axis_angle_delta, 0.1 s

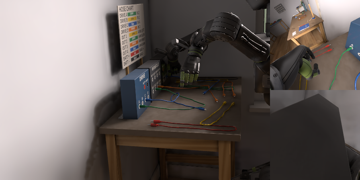R 583 -292 40, 17 4 -99, -2 -100 -4, 0, tips 16 35 106, 19 56 108, 6 45 63, -10 43 56, -22 42 51. L 397 283 138, 24 0 -97, 1 -100 0, 9, tips 18 -30 107, 18 -64 108, 7 -43 74, -10 -40 66, -21 -39 59. Base. Camera 142 1651 504, 32 -91 -26, -95 -31 -7

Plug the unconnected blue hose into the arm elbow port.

right position: 0.5 0.1 0.0; rotation: 0.33 -0.13 0.93 0.2; gripper: 0.0; thumb: 0.4 1.3 -0.7; index: 0.3 -1.4 -1.0; middle: 0.0 0.0 0.0; ring: 0.0 -0.1 0.0; little: 0.0 0.0 0.0
left position: 0.1 0.0 0.0; rotation: -0.48 0.88 -0.02 0.1; gripper: 0.9; thumb: -0.1 0.1 -0.1; index: 0.0 0.0 0.0; middle: 0.0 -0.1 -0.1; ring: 0.0 0.0 0.0; little: 0.1 0.0 0.0
base: 0.0 0.0 0.0
